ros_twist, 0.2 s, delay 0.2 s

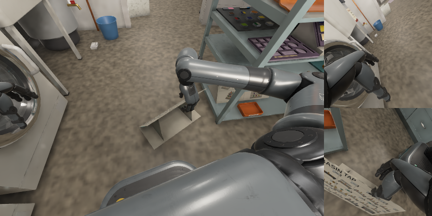R 447 -264 326, 39 11 -92, -88 -24 -40, 37, tips 16 20 123, 26 74 124, 6 74 124, -15 74 121. L 483 301 483, -1 0 -100, -100 0 1, 96, tips 17 11 122, 29 -105 124, 6 -105 125, -18 -105 121. Base. Head -20 55. Camera 118 -25 821, 54 -20 -82, -34 -94 0

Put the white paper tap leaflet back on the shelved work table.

right_twist: {linear: {x: 0.042, y: 0.009, z: -0.077}, angular: {x: 0.00, y: 0.00, z: 0.00}}
right_gripper: {position: 0.037}
right_thumb: {thumb_x: 0.000, thumb_y: 0.000, thumb_z: 0.000}
right_index: {index_x: 0.000, index_y: 0.000, index_z: 0.000}
right_middle: {middle_x: 0.000, middle_y: 0.000, middle_z: 0.000}
right_ring: {ring_x: 0.000, ring_y: 0.000, ring_z: 0.000}
left_twist: {linear: {x: 0.000, y: 0.000, z: 0.000}, angular: {x: 0.00, y: 0.00, z: 0.00}}
left_gripper: {position: 0.096}
left_thumb: {thumb_x: 0.000, thumb_y: 0.000, thumb_z: 0.000}
left_index: {index_x: 0.000, index_y: 0.000, index_z: 0.000}
left_middle: {middle_x: 0.000, middle_y: 0.000, middle_z: 0.000}
left_ring: {ring_x: 0.000, ring_y: 0.000, ring_z: 0.000}
cmd_vel: {linear: {x: 0.000, y: 0.000}, angular: {z: 0.00}}
head: {pan: 0.00, tilt: 0.00}
